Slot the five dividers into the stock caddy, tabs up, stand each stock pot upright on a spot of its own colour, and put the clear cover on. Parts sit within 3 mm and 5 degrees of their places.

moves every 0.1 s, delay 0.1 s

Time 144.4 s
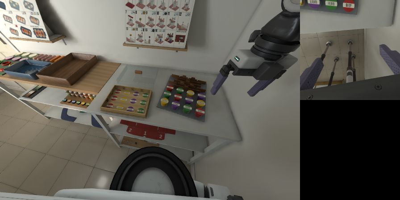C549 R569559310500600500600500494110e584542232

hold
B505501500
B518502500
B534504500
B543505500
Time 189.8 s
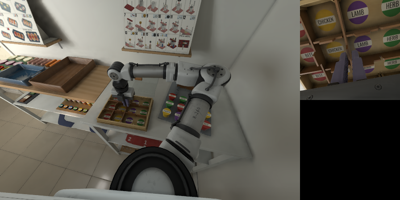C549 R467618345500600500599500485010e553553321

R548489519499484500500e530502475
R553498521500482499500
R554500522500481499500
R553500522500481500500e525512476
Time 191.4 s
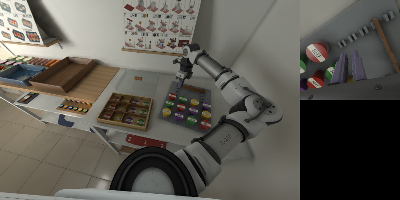C549 R555613381500600500562500579010e579563295

R551500522501481500500e493501513
R543500519501484499500
R531500514501489499500
R517500509500493499500
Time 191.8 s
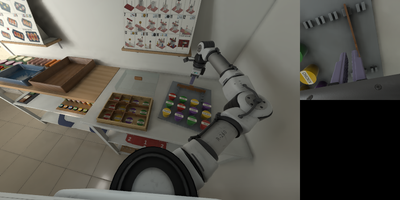C549 R574613389499600500541500591010e577564299

R507500504
hold
hold
R500505500
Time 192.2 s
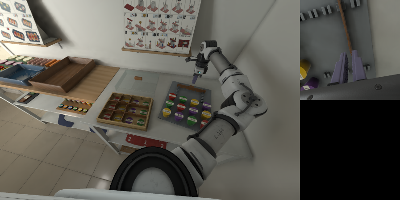C549 R577613391500600500537500593010e575565301

R500511500
R500518500
R500520500
R499518500
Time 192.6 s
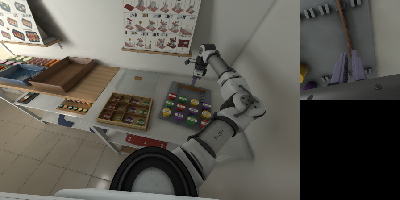C549 R577619391500600500537500593010e576567301

R500512500
R500506500
hold
hold
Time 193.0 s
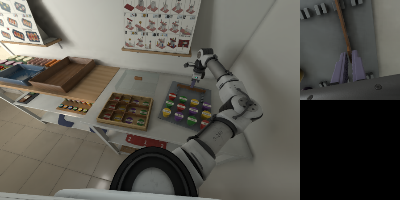C549 R577623391500600500537500593010e576570301

R500500500500500500490
hold
hold
hold
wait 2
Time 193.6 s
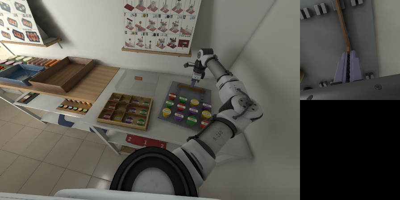C549 R577623391500600500537500593003e576570301

R500499500
R500491500
R499481500e499488499
R496466498500501500500e498480499
R490457495500504500500e498476498
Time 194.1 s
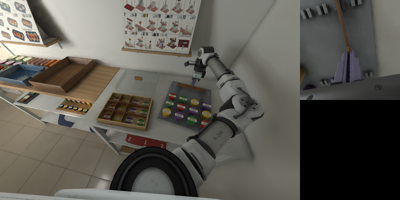C549 R577620391500600500537500593003e576568301

R475469487500510500500e504484490
R461487479500516500500e509492485
R453499475500519501500e510497484
R452502475500520501500e508498486
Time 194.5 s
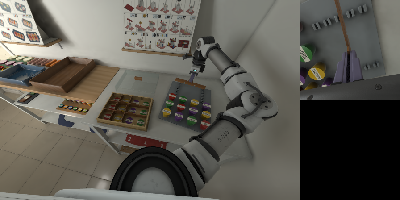C549 R568608386501600500549499587003e578561297

R452503475499520501500e505499491
R452504475499520501500e503498494
R451504475499520501500e502497495
R451503474500520500500e500495498
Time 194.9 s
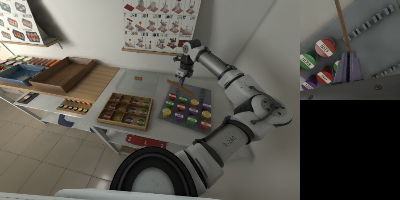C549 R548608375500600500572500569003e580560292

R452502474500520500500e499495500
R452502475499520501500e497494503
R452503475499520501500e495493506
R452503475500520501500e493491508
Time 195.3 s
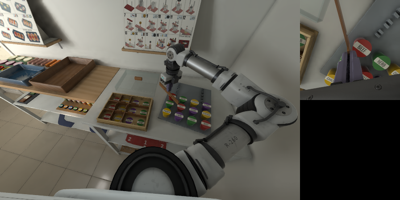C549 R527609365501600500589499546003e580558292

R451502476500520500500
R452502476500520500500
R452502475500520501500
R453502475500520501500e485487516
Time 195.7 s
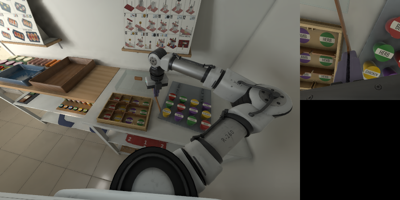C549 R507610354501600500598499518003e576554297

R453502476499520501500
R456502477499519500500
R466501482500514500500
R478501488500509501500
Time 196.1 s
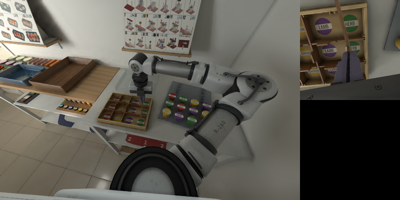C549 R488610344500600499600499490003e568548305

R489500495500505501500
hold
hold
hold
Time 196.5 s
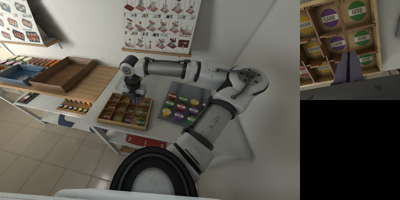C549 R482611341500600500598500481003e565547307

R500502500499500500500
R500504500
R500505500498500501500
R500506500497500501500
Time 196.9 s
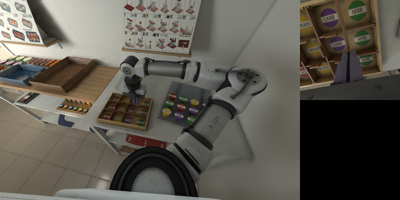C549 R482612341500600498598500481003e565547308

R500506501
R500506501498500500500
R500505500
R500505500499500500500
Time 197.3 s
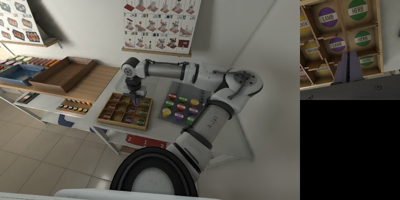C549 R482614341499600495598500481003e565550309

R500505500
R500505500e500499500
R500504501
R501502502
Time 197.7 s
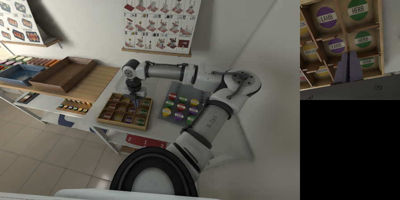C549 R482616341499600494598500481003e565550309

R500503502501500500500
R500504501502500500500
R500505500503500500500
R500506500503500499500
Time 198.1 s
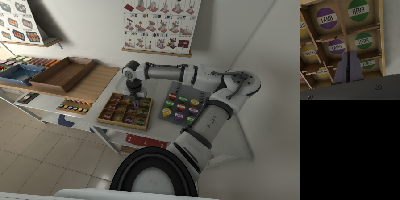C549 R482618341499600496598500482003e565551309

R500506500
R500506500502500500500
R500506500
R500506500
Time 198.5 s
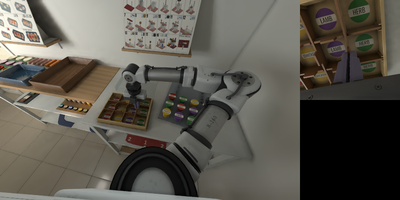C549 R482620341500600500598500482003e565551309

R500506500
R500506500
R500505500
R500506500
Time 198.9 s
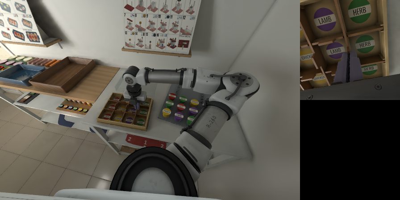C549 R482622341500600500598500482003e566552310

hold
hold
R500500500
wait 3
R500500500500500500510
R500500500500500500507
hold
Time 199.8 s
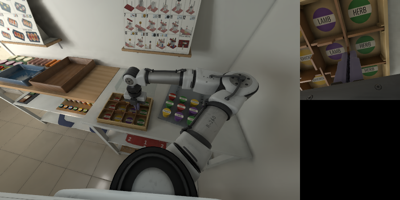C549 R482623341500600500598500482003e566553310

hold
R500499500
R500494500
R502487499500501500540
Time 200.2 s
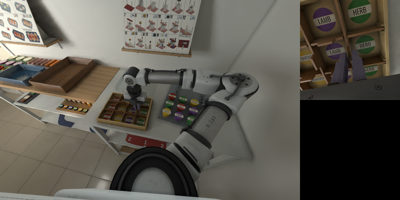C549 R482623341500600500598500482010e566553310

R513478498500503499540
R526474497500506499540
R540482495500509500540e526492463
R549494494500511500540e531498455
